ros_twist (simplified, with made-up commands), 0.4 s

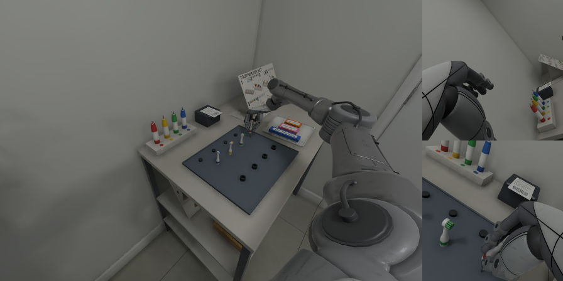R 650 -621 64, -8 22 -97, 91 42 2, 3, tips 17 39 134, 27 58 135, 6 60 135, -11 44 65. L 561 224 369, 42 -51 -75, -44 61 -66, 104, tips 9 10 133, 25 -112 135, 6 -113 135, -11 -113 131. Base. Head -32 37. Camera 129 -48 556, 67 -42 -61, -53 -85 0

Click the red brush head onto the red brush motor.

right_twist: {linear: {x: 0.065, y: 0.159, z: 0.079}, angular: {x: 0.01, y: 0.01, z: -0.67}}
right_gripper: {position: 0.000}
right_thumb: {thumb_x: -0.001, thumb_y: -0.002, thumb_z: 0.000}
right_index: {index_x: 0.000, index_y: 0.000, index_z: 0.000}
right_middle: {middle_x: 0.000, middle_y: 0.000, middle_z: 0.000}
right_ring: {ring_x: 0.000, ring_y: 0.003, ring_z: -0.007}
left_twist: {linear: {x: 0.000, y: 0.000, z: 0.000}, angular: {x: 0.00, y: 0.00, z: 0.00}}
left_gripper: {position: 0.104}
left_thumb: {thumb_x: 0.000, thumb_y: 0.000, thumb_z: 0.000}
left_index: {index_x: 0.000, index_y: 0.000, index_z: 0.000}
left_middle: {middle_x: 0.000, middle_y: 0.000, middle_z: 0.000}
left_ring: {ring_x: 0.000, ring_y: 0.000, ring_z: 0.000}
cmd_vel: {linear: {x: 0.000, y: 0.000}, angular: {z: 0.000}}
head: {pan: 0.00, tilt: 0.00}
